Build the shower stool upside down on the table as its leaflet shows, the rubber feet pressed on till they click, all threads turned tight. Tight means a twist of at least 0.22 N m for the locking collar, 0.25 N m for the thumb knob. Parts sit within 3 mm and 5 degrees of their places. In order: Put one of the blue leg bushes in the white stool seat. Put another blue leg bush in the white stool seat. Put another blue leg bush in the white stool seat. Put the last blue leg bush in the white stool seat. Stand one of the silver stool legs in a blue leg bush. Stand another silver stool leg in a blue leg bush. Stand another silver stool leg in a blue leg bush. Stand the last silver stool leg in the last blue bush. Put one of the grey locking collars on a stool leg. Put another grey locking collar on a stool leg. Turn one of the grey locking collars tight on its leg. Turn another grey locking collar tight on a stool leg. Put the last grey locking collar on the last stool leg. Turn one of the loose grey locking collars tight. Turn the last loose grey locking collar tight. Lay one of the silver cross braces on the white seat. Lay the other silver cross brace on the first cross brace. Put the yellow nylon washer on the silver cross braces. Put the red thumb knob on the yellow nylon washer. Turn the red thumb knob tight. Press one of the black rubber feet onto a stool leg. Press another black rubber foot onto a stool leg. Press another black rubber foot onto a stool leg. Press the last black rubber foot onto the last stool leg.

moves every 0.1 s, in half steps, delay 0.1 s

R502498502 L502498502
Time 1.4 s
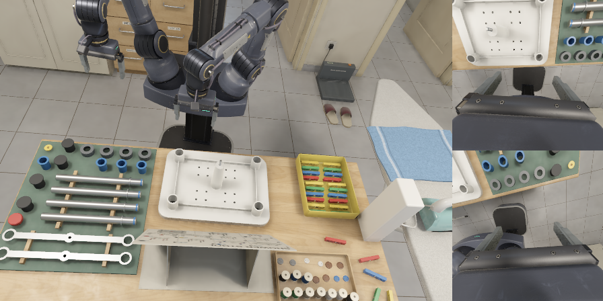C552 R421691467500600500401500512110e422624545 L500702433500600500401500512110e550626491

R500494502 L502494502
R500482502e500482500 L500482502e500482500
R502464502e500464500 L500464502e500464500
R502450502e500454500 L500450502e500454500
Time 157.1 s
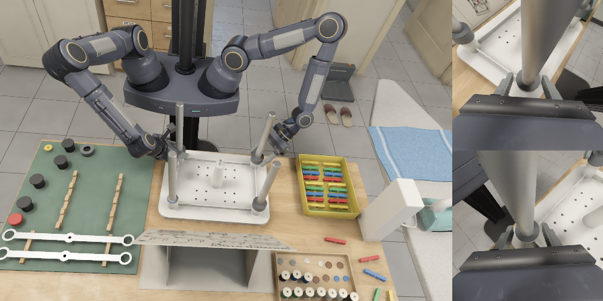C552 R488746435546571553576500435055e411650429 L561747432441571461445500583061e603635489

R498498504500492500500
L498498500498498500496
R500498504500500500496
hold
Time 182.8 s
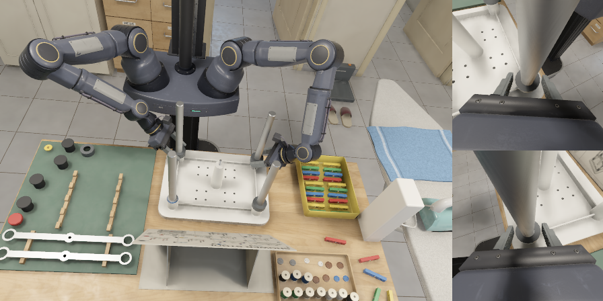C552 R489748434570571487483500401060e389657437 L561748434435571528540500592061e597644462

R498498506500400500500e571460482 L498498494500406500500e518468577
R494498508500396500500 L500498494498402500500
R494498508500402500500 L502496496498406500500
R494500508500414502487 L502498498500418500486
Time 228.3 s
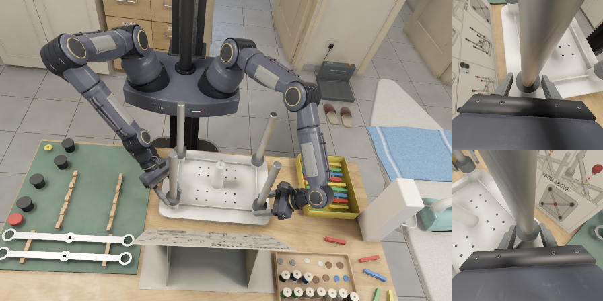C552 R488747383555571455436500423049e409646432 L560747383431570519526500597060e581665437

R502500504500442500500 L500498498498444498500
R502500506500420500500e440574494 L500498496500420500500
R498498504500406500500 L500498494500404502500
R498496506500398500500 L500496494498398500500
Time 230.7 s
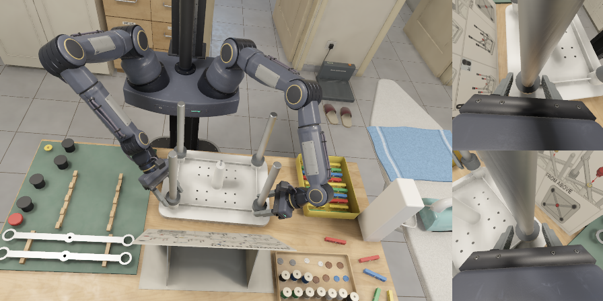C552 R488747383559571461445500416060e408647432 L560748382430570511516500599061e582664438

R498498506500408500500 L500496496498406500500e532414567
R498496508500400498500 L502496494498398500500
R496498508500400500500 L504496496500400500500
R496500508500402500486 L506498498500402500486
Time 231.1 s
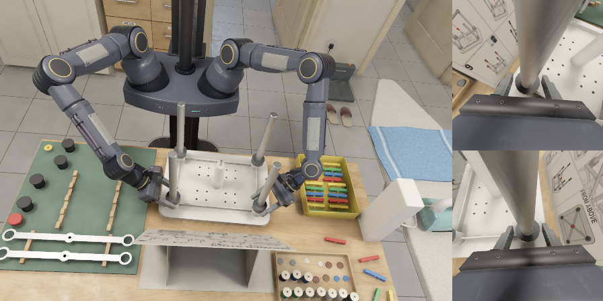C552 R488747384570571506509500400060e398664430 L560747381438570464450500586061e589648450

R500498510502420500500 L506500500500420500500
R500498510502446500500 L504502504502446498500
L502500504
R500500504500504500500 L496498504500504500500
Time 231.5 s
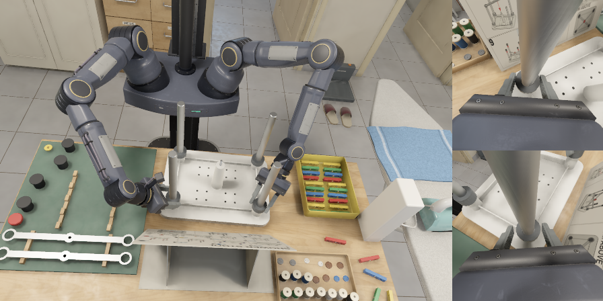C552 R488747385559571540556500417055e412676423 L561748380464571439414500551050e597645463

R500500502500530500500 L496498502498532500500
R500500500500552500500 L494498502498554500496
R500500498500570500500 L494498504500572500500e454504439
R500500496500584500497 L494498504500584500500
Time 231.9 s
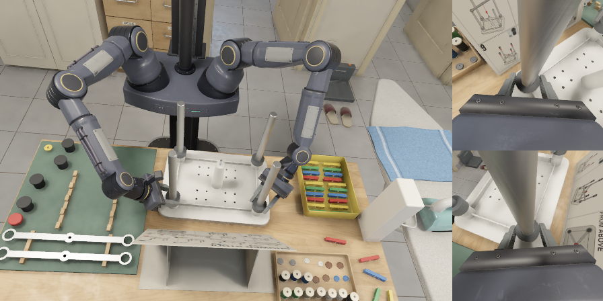C552 R488747385567571523533500406049e406673425 L560748381449570451431500572050e593643458

R500500496500590500500 L494498506500590498500
R500500496500592500500 L496498506500592498500
R498500498502584500500 L496498506500586500500
R498500500502576500511 L498498504500578500511
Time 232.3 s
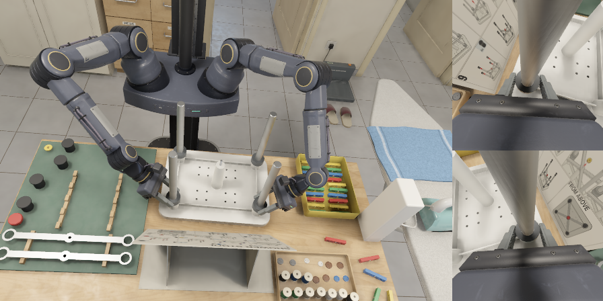C552 R489747383567570477469499405049e398659431 L560748382430571492488500599050e587652446

R496500500502558500500 L498498504498558500500
R496500502502540500500 L498498502498540500500
R496500502502512500500 L498500502500514500500
R498500504502484500500 L498500502500486498500
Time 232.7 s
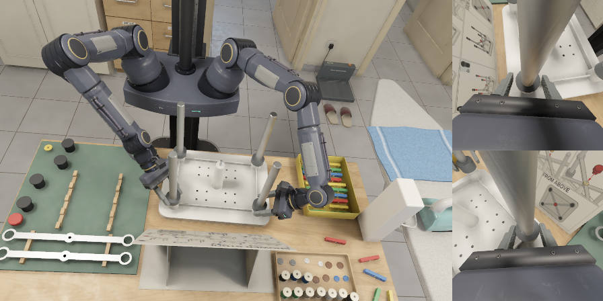C552 R488747383554570454436500423051e410646431 L560748383431570518526500597061e581665437

R502498506500454500500 L498498500500456498500e519452529
R504498506500428500500 L498496498498428500500
R500498506500412500500e438596492 L498496496498410500500
R496498506500404500500e481592481 L500496494500402500500
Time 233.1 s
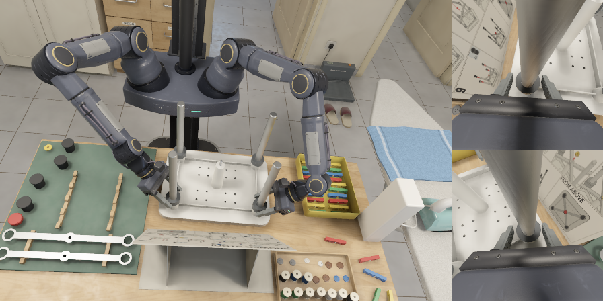C552 R489748383567571478469500405060e401654431 L560748382430571491488500599061e585657442

R496498508500402498500e531570471 L502498494500402500500
R498498508500404498500 L506498496498404500500
R500496510500414500487 L506500500500414500487
R500498510500438500500 L506500504500438500500
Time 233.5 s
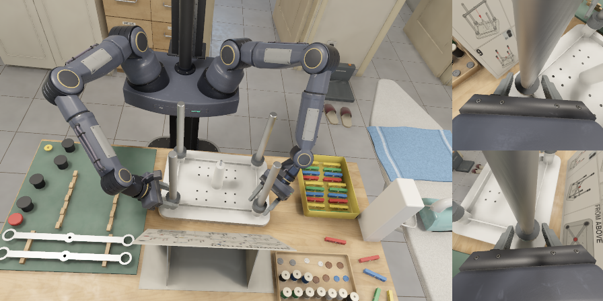C552 R488748384566571526537499407060e404670426 L560747380452570448427500568061e591643456

R500498508502460500500 L504500504502462500500
L502500504500484500500
R500498504500496502500
L496498502500500500496
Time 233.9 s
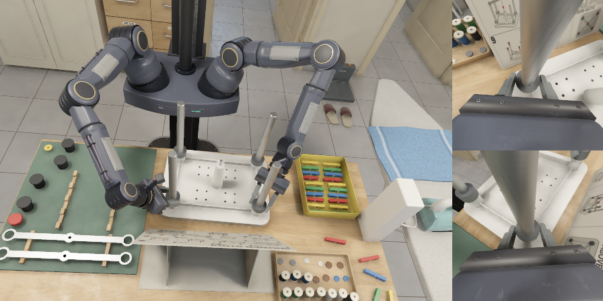C552 R488747385558570541558500419050e415676422 L561748381465570438413500548050e600647465

R500498504500500500496
hold
hold
R500498504500510500500 L496498502500510500500
R502498502500522500500 L496498502500524500500
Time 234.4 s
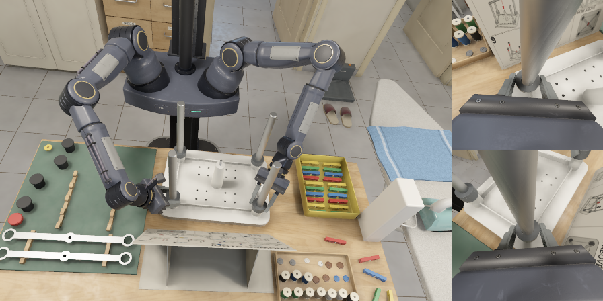C552 R488747385557571541558500419050e415676422 L561748381466571438412500548050e600647465

R502498500500542500500 L494498502498544498500e446474444
R502498500500560500500 L494498502498560500500
R502498498500578498500 L492498502498578500500
R502498496500586498500 L492498504498588498500
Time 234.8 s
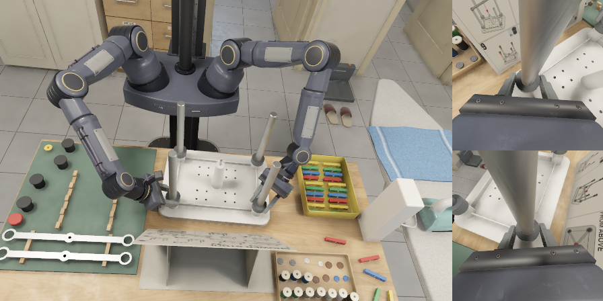C552 R488748385566571523533500406050e405670426 L561748381449570450430500571050e591643456

R502500496500590500500 L492498506498594498500
R500500498500588500500 L494498506498592498500
R500498498500582500500 L494498504498584500500
R498498498500570500511 L496498504498572500511
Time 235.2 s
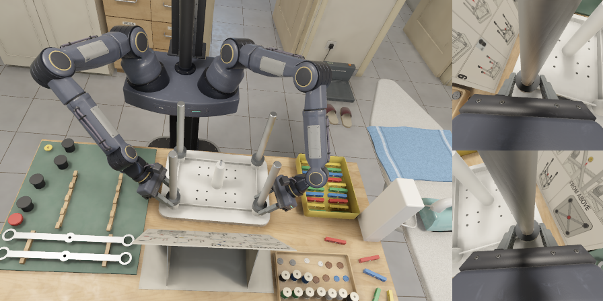C552 R488748383567571478470500405050e399656431 L560748382430571491487500599050e586654444

R498498498500550500500 L496498502498552500500
R498498500500528500500 L496498502498530500500
R500498500500500500500 L496498500498500500500
R500500502500472500500 L498500500500472500500
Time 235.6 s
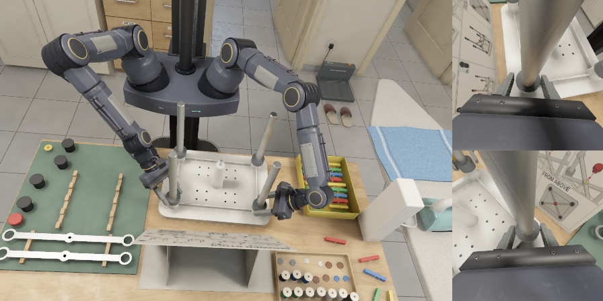C552 R488747383554571454435500424059e411646431 L560748383432571519527500596061e580666436

R502500504500442500500 L498498498500442500500e525442537
R502498506500418500500 L498498496498418500500
R498498506500406500500e454592489 L500496496498406500500
R496498506500404500500 L502496496500402500500
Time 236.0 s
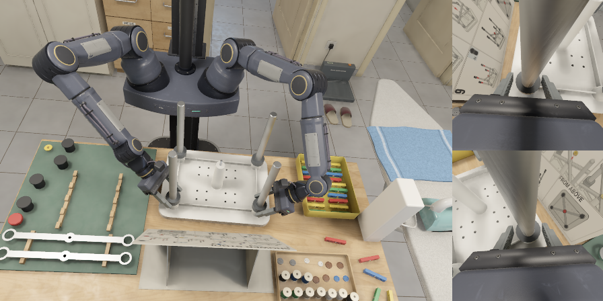C552 R489748384567571477468500405061e400656431 L559748382430571493490500599061e585655443

R498498508500402498500 L504496494500400500500
R498498510500404500486 L506498496498404500487
R498498510502422500500 L506500502500422500500
R500498508502448500500 L506500504502448500500
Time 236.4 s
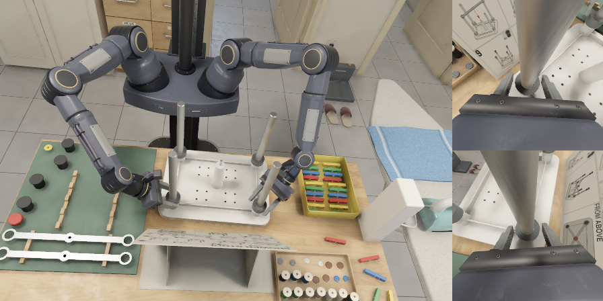C552 R488748384566571525536499407061e405672425 L560748380451570448428500569061e592643457

L502500504500478500500e518512517
R500500504500504500500 L498500504500506500496
R500500502500534500500 L496500502500534498500
R500500502500556500496 L494500502500556498500
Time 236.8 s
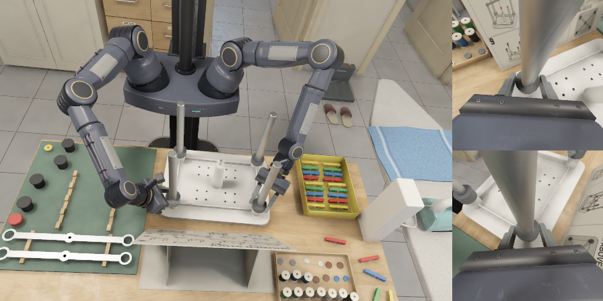C552 R488747385560571538554500416049e412676423 L561748381462570440415500553050e596644462

R502500500500572500500 L492498504500576498500
R502500498500582500500 L494498504498586498500
R502500498500592500500 L494500506498594500500
R500500498500592500500 L496500506500592498500
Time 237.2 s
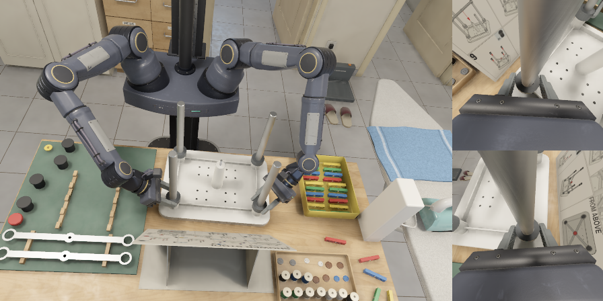C552 R488747384571571505507500400049e399667429 L560748382438570466451500587050e588646451

R498500498500582500500 L496500506500586498500
R498500500500572500511 L498500504498576498510
R496500500500554500500 L498500502498556500500
R496500500500536500500 L498500502498538500500
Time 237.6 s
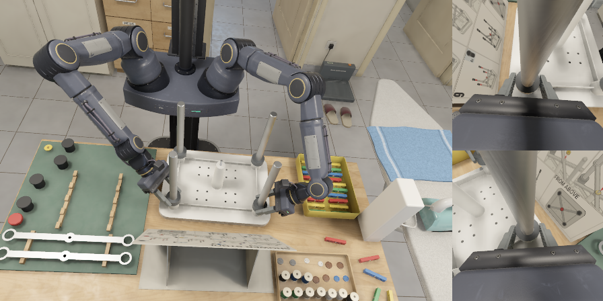C552 R488748383561570463448500415049e405650432 L560748383429570508511500599050e582661439

R498500502500508500500 L498500500498510498500
R502498504500482500500 L498500498498484498500
R502498504500452500500 L498498498498452500500
R502498506500426500500 L498496498498426500500e531426547
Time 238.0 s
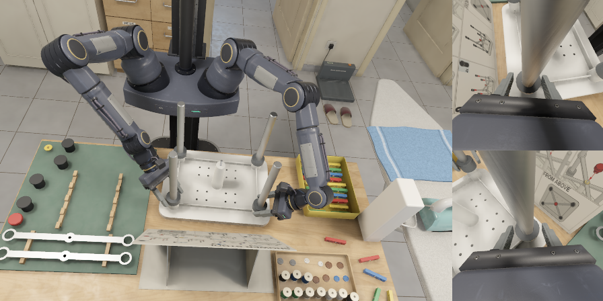C552 R488748383557570457440500420060e409647431 L560748382431571515521500598060e581664437

R498500506500410502500e438598492 L500496496500410500500
R494500506500402500500e485590482 L502496496500400500500
R498498508500402500500 L502498496500402500500
R498496508500402498500 L506498496500402500500
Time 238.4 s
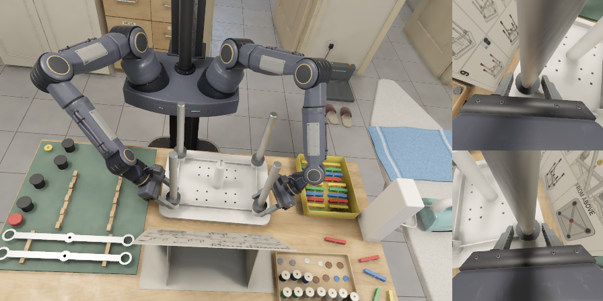C552 R488748384570571497496500400060e398664430 L559748381434570473462500592060e587648449

R498498510500416500486 L506500498500416500487
R498498508502440500500 L506502504500440498500
R500498508502466500500 L502500506500468498500
R500500504500498500500 L500500504500498500500
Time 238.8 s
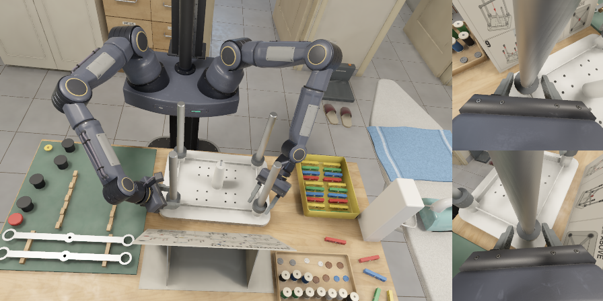C552 R488748385560571537552500415060e411676423 L561748380461570440416500555053e596644462

R500500502498526500500 L494498502500526500500
R498498500500548500500 L494498502500550500500
R498498498500566500500 L494498502500568500497
R500498498500582500496 L494498504500584498500
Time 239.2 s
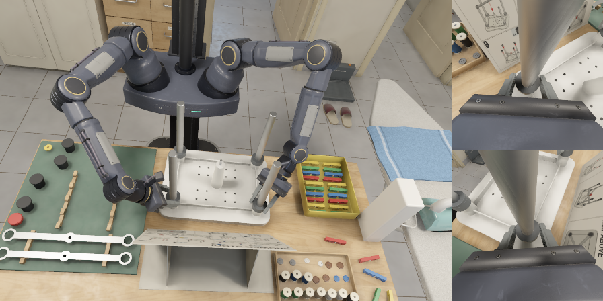C552 R488748385565571529541500409049e407674425 L560748381453570446424500565049e592643458

R500500496500592500500 L496498506500594498500e466550431
R500500498500594500500 L498500508500596498500
R498500498500588500500 L498500506500590498500
R496500500502578500500 L500500506500580496500
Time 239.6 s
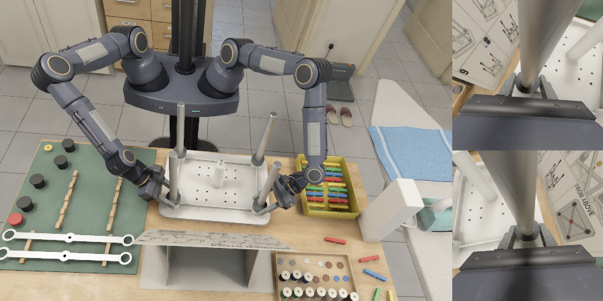C552 R489748383569571485479500402049e398660431 L560748382430570484478500598049e586652445

R494498500500562500511 L500500504498564498511
R494498502500544500500 L500500504498546498500
hold
R498498504500492500500 L500500500498492498500
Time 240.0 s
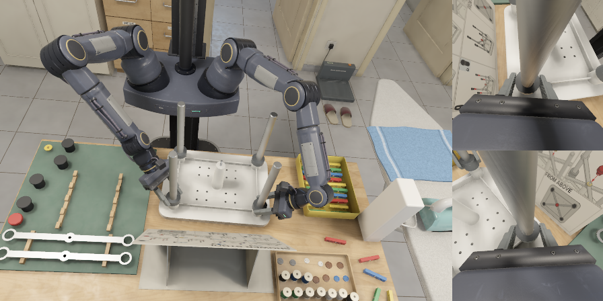C552 R488748383555571456438500422056e410646431 L560748383430570517524500597049e580665436

R502500504500462500500 L500498500500462498500
R502500506500432500500 L500496498500432498500
R500498506500414500500e430594494 L498496496500412498500e530416557
R496498506500404500500 L500498496500404500500
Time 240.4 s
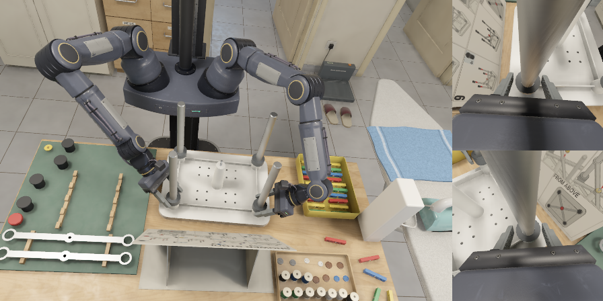C552 R489748383564571470458500409060e402654431 L560748382429570500500500600060e583658441

R498498508500402498500e523574473 L504498496498402500500
R496500510502404500500 L506498496498402500500
R500496510500410500487 L506498498500410500487
R498498508500432500500 L504500502502432500500
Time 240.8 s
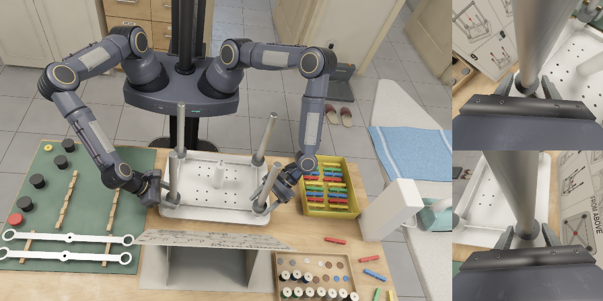C552 R488748384568571518526500403060e403669427 L560748380446570453435501576060e590644455

R498498508502456500500 L504502504502456498500
R500498506502478500500 L502500504
L496500504500494500500
R498500504500500500496
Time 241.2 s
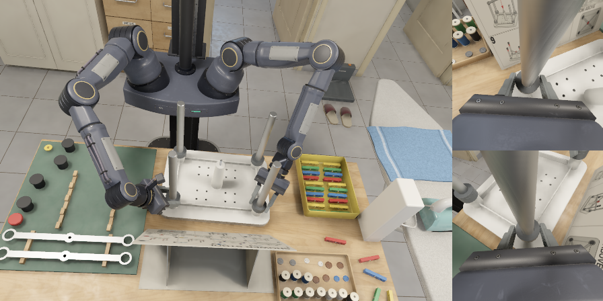C552 R488748385558570541558500419050e415676422 L561748381466571438413500549050e599646464

L498500502500500500496
hold
hold
R500500502500510500500 L498500502500512500500
R500500502498522500500 L496500502500524500500
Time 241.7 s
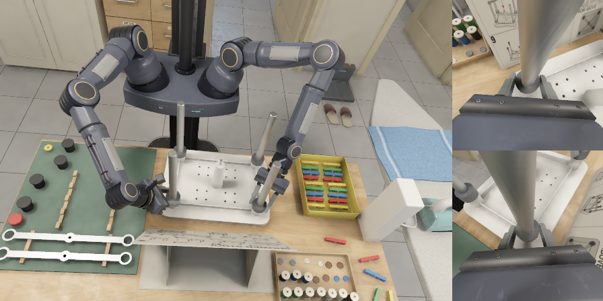C552 R488748385558570542558500419050e415677422 L561748381466571438412500548050e600647465

R500500500498542500500 L494500502500542500500
R502500500500560500500 L494498502500560500500
R502500498500576500500 L494498502500578500500e460522437
R502500496500586500500 L494500504500588500500
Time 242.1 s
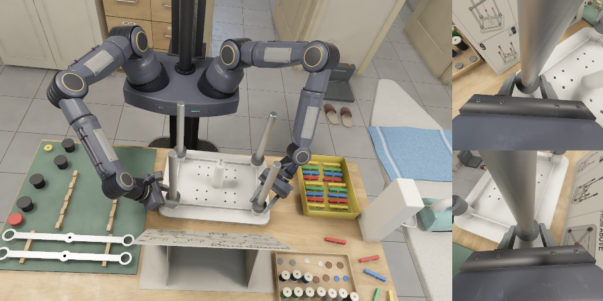C552 R488748385567571523533500405050e405671426 L560748381449570451430500572050e590643456

R500500496500590500500 L494500506500592498500
R500500498500592500500 L496500506500594498500
R498500498500582500500 L496500506498584500500
R496500500500568500511 L498500504498570500511
